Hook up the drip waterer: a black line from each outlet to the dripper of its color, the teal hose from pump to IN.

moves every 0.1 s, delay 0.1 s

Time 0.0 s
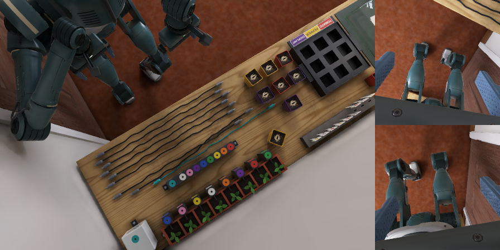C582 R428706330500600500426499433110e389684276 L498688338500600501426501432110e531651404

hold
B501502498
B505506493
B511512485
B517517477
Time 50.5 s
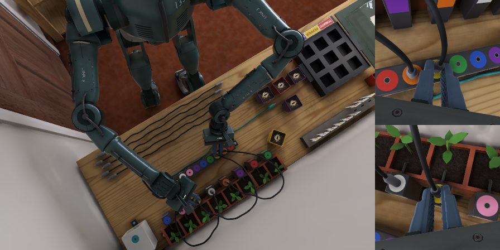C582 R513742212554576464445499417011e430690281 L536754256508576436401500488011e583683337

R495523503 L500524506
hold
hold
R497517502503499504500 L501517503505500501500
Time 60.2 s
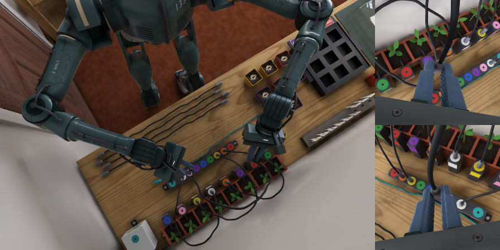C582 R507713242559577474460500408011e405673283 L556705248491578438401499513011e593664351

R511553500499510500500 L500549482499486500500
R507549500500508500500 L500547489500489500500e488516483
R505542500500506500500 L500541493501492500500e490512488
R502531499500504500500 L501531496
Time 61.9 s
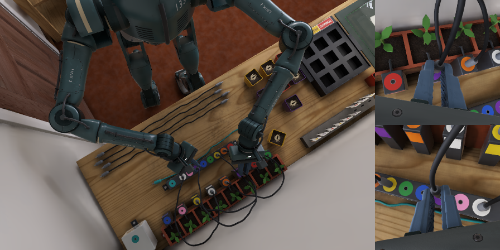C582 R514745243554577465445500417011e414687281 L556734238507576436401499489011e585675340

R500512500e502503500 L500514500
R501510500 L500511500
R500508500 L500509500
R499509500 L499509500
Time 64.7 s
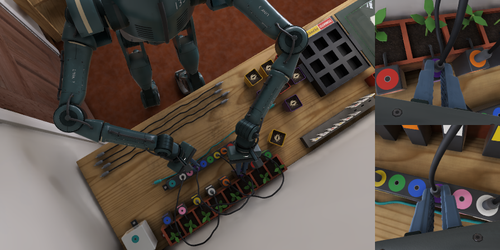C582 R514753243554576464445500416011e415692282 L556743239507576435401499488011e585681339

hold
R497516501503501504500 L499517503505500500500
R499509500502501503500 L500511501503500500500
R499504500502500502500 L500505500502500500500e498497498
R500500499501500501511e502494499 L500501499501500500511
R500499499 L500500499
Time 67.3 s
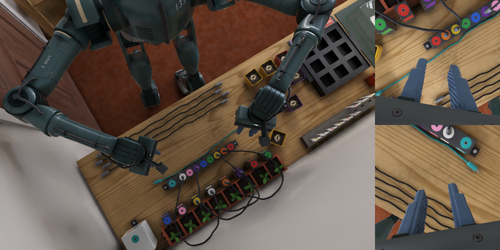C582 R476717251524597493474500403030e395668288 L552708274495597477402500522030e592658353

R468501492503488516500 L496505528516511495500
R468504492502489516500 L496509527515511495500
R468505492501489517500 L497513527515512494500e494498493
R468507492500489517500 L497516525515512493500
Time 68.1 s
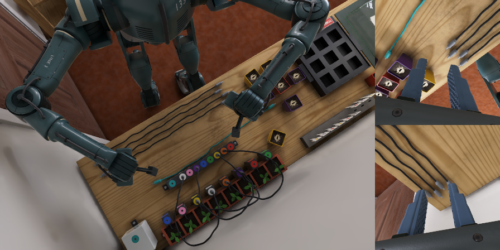C582 R448721245477597498508500400030e398665287 L549716297512597520415500553030e587658347

R472515493497489516500 L497523517513511490500
R473517493496489516500 L498524516512512490500
R473519493496489516500 L498525516511512489500e480501483
R474520493495488515500 L498526515511511489500e476498482
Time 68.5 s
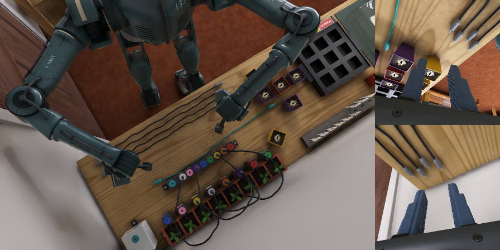C582 R436728242456589488525500403030e398666287 L548726304530589534426500567030e582661340

R476521494495488514500 L498525514510511488500e475503481
R478524495494489515500 L498527513510511488500
R480527495493489515500 L498529511510511488500
R483531495494490512500 L499531509508510489500
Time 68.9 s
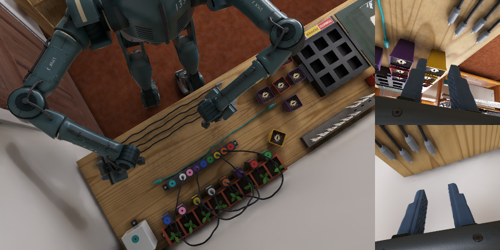C582 R425737239441576473541500409030e396669287 L548737311551576540438500579030e572663332

R486533496495492509500e505514496 L499532508506508491500
R492528498497496505500 L499528505503505495500
R497521499498498502500 L499522502501502498500
R499512500e500511499 L500512501
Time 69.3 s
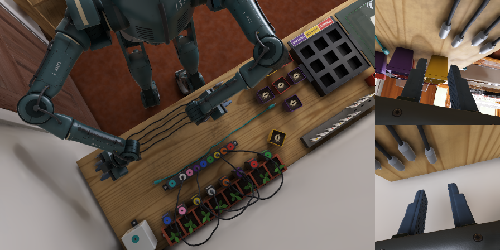C582 R420750237435565461552500414030e398675285 L547750314565564540448500585030e564672326

R499504500500500500500
hold
hold
R502507500500500500489 L500507498500500500489
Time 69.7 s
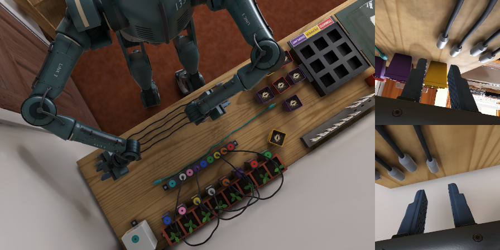C582 R419753237435564460552500415030e398677285 L547753314566564540448500585030e563674325

R503514500501501500500 L500514497
R503517500 L499517498
R502516500 L499515498
R501513500e500513500 L500513499e498507499
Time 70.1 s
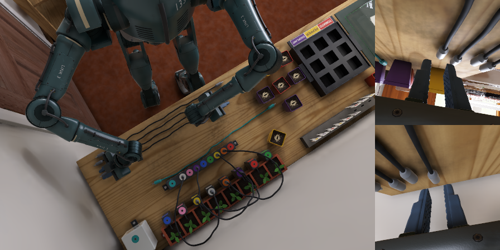C582 R420758237434564461551501414019e400680284 L547757313566564540448500585019e562678324

R500510500e497513501 L500510500e498505499
R500506500 L500506500e497502499
R500503500 L500504500
hold
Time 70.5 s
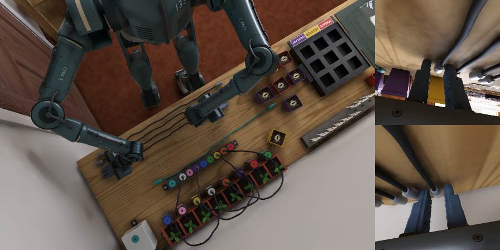C582 R420762237434564461551500414018e400685284 L547762313566564540448500586019e561680324

hold
R500502500500500500481 L500502500500500501481
hold
L500502500
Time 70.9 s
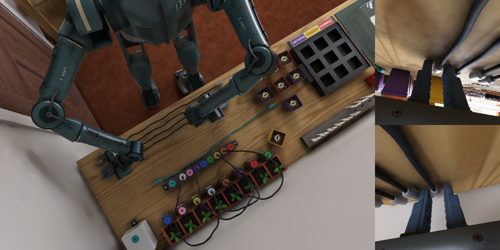C582 R420762237434564461551500414013e400685284 L547762313566564540448500586012e561680324

hold
hold
hold
R503490500502501497500 L497489498498499503500
R507478500504502493500 L495476495496497507500
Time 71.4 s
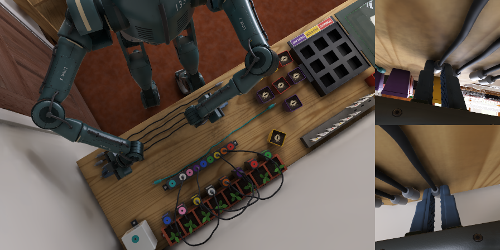C582 R420762237434564461551500414010e400685284 L547762313566564540448500586011e561680324

R510468500505505489500 L493467490493494511500
R512468499507507487500 L492466488492493513500
R515469496508507486500 L492467486491492514500
R516470494507507485500e498485502 L492468484490492514500e519477515
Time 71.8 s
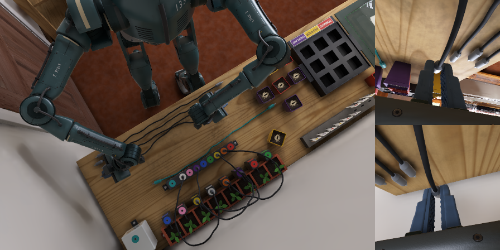C582 R424751237442575470545500411009e396679286 L544750309553576537442500582011e568671328

R517472494506508485500 L492470483489492513500
R518472493506508485500 L491470481488492513500
R519474492506507485500 L491473481488492513500
R519474490505507484500 L491473480488492513500
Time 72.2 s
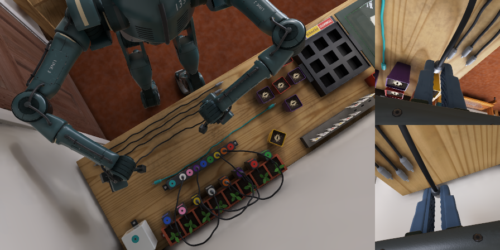C582 R432738234457589484535500406009e396674286 L541737302532590529433500574011e576663335

R519476490505507484500 L491474480488492512500
R520477489504507484500 L491475479487492512500
R521478489504507484500 L491477478487492512500
R521478489503508484500 L490477478487492511500e508493510
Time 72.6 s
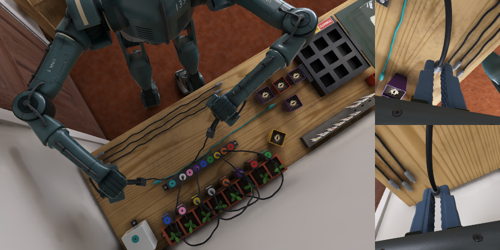C582 R440728230479598494525500403009e398672286 L537726294512598514425500566011e581660340

R521480489503508484500 L490477478486492511500e507492510
R521481488502507484500 L490478478486492510500
R521481488502507484500 L490480478486492510500
R521481488502507484500 L489481477485492510500
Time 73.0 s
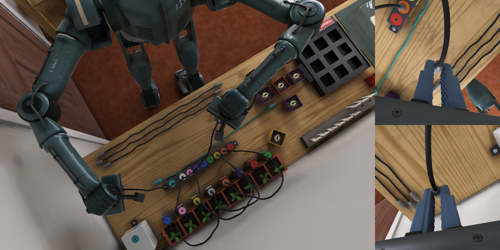C582 R449719225502600500514500401009e403671284 L532716284496600494417500556011e585657344

R521482489501508484500 L489481477485492509500
R522483489500508484500 L488482477485492508500
R522484488500507483500 L487484477484492508500
R523486488500507483500e505500499 L487486476484492508500
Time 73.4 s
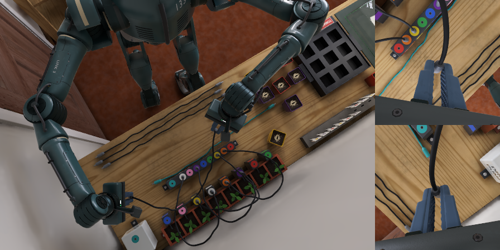C582 R458711220526597501502500400009e407671283 L528708274485595471411500546011e586657346

R524487489499507484500 L486487474485491507500
R525487489499508484500 L483489472485489506500e490494493
R528490488499509485500 L479493466488486504500e479493483
R532492487498511487500 L476500462492484503500e468495474
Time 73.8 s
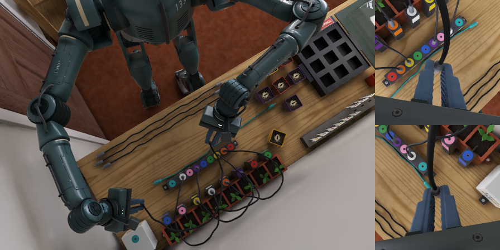C582 R469704215548587496492500400009e409672283 L521703263482583448406500533011e585656345

R539497486497514490500 L476515462494484502500e463500471
R542505485498516493500 L479531466495484501500
R541518486498516495500 L485544473498486500500
R535531487498516496500 L490551480500488500500
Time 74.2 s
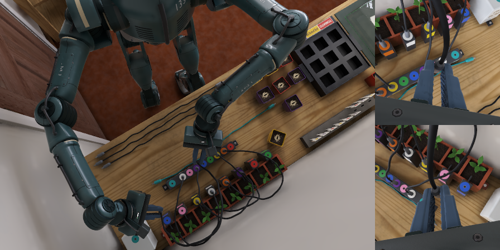C582 R484703210559579483472500404009e414674282 L512708247493577437401499510011e570656333

R526542489499516498500 L494554486500490500500e478526482
R519546492500514499500 L496555490500490500500e479525485
R512544494500511500500 L498550494500492500500
R508539496500508500500 L498544496500494499500
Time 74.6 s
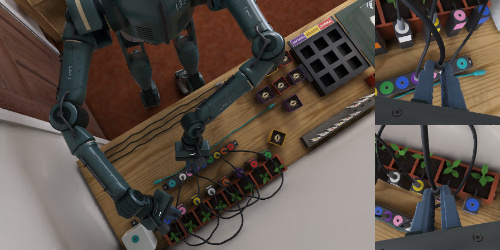C582 R497719205557576469451501413009e419681281 L508730240503577436400499494011e560667325

R504530497 L500534498
R501521498499502500500 L500523499500499500500
R501511499 L500512500
Re502498499
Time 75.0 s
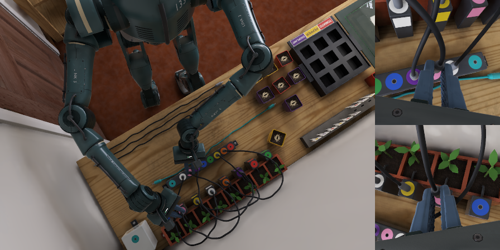C582 R499733203554576465445500417009e422687281 L508745239507576436401500489011e556676322

hold
hold
hold
R499505501 L500505499
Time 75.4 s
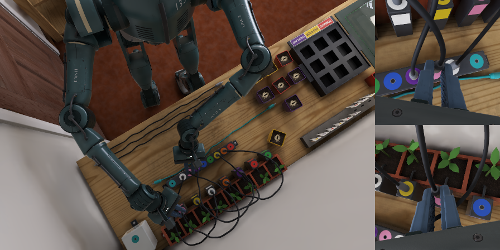C582 R499734203554576464444500417009e422687281 L508746239507576436401500489011e556676322

R499509501 L501510498
R499510500 L501511499
R500508500 L500509500
R500508500 L500509500
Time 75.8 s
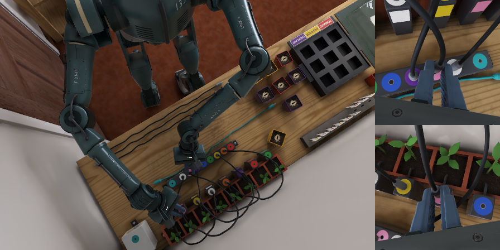C582 R499737203554576464445500417009e422688281 L508749238507577436401500489011e555679322

R500509500501500501500 L500509500
R500509500 L500508500501500500500
R501509500 L501510500e495503498
R500513500501500501500 L501514500502500500500
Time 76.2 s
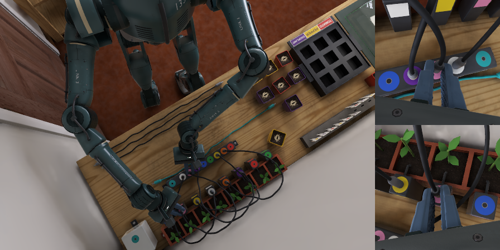C582 R499739204553577464444500417009e423690281 L508752239507576436401500489011e555681322

R500516500502500502500 L500516500503500500500
R500520501503499503500 L500519500505500500500
R500522501504499504500 L501523501
R499524501 L501525501505500501500
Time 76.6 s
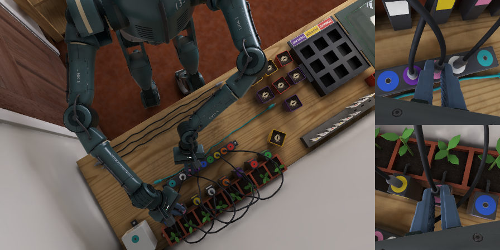C582 R499740204553576464444499417009e423691281 L508753238507577436401500489011e554681321

R499526501 L501525502
R498527502
R497527502e503502501 L500524503
R497527503e504503500 L500524504
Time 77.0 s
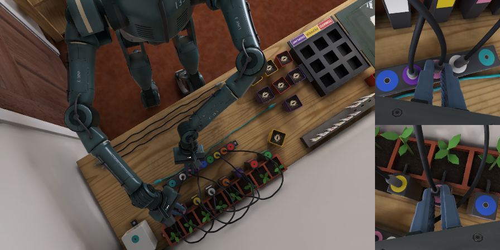C582 R499741204554576464445499417009e424692281 L508754239507576436401499489011e554682321

R496527503
L500524505
R495527504 L500524506
hold
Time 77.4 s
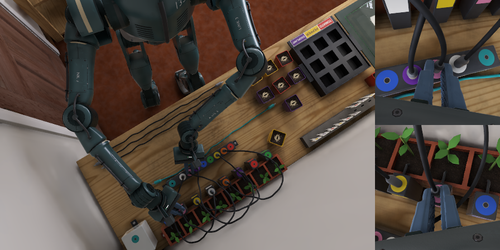C582 R499741204554576463445499417009e423691281 L508754239507576435401499489011e554682321

hold
hold
R496527503
R496528503
R497528503
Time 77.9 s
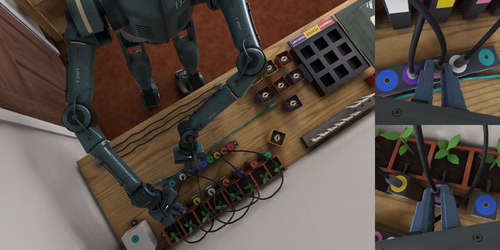C582 R499741204554575463445499417009e423691281 L508754239507576435401499489011e554682321

R497528502
R498528502
R499528501
hold
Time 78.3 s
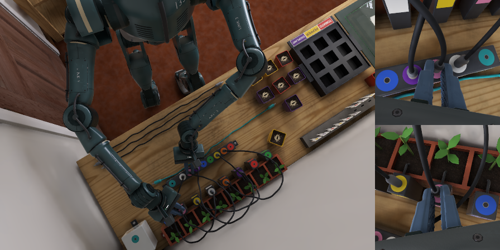C582 R499741204554576463445499417009e423691281 L508754239507575435401499489011e554682321

R500528501
R500528500
R501528500
hold
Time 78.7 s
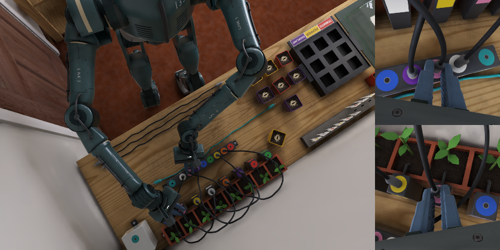C582 R499741203554576464445500417010e424691281 L508754239507575435401499489011e554682321

hold
hold
hold
R500525501
R499526501
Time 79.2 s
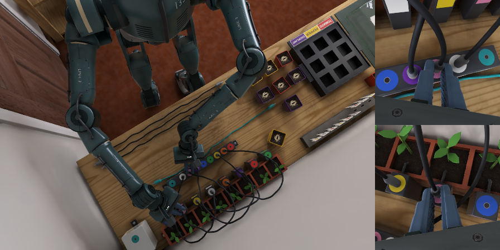C582 R499742203553577464445500417010e425691281 L508754239507576435401499489011e554682321

R498525502
hold
R497525503
hold
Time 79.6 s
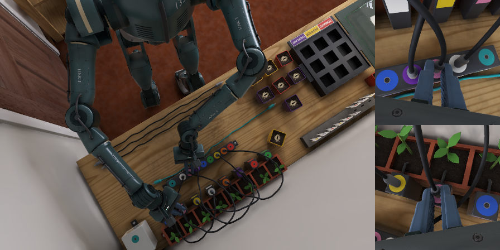C582 R499742203553577464445500417010e424691281 L508754239507576435401499489011e554682321

R496525504
R495525504
R494525505
hold
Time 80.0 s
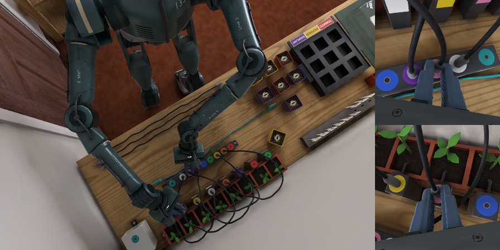C582 R499742203554576463444499417011e424691281 L508754239507576435401499489011e554682321

hold
R497518503504500504500 L501517503506499500500
R499511502503500502500 L501511501504499500500
R500505501502499501500 L501505500502500500500
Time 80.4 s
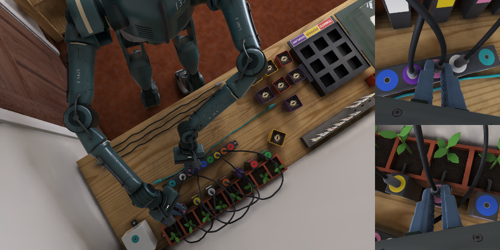C582 R499742203554576463444499417011e423691281 L508754239507576436401500489011e554682321

R500501501502499501511 L501501499501500500511
R500500501 L500500499
R500498500500500500500
hold
